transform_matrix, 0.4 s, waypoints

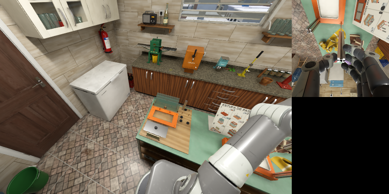R 543 -642 354, -2 -41 -91, 100 -7 1, 18, tips 0 -20 176, 30 15 178, 0 22 179, -30 14 178. Base. Camera 15 184 934, 66 24 -72, 34 -94 0
matrix: 0.065 0.998 -0.016 0.543 0.909 -0.066 -0.411 -0.642 -0.411 0.012 -0.911 0.354; gripper: 0.018; thumb: 0.000 -0.020 0.176; index: 0.030 0.015 0.178; middle: 0.000 0.022 0.179; ring: -0.030 0.014 0.178
base: 0.000 0.000 0.000

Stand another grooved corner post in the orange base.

matrix: 0.065 0.998 -0.015 0.544 0.909 -0.065 -0.413 -0.642 -0.413 0.013 -0.911 0.268; gripper: 0.003; thumb: 0.000 -0.017 0.175; middle: 0.000 0.014 0.177
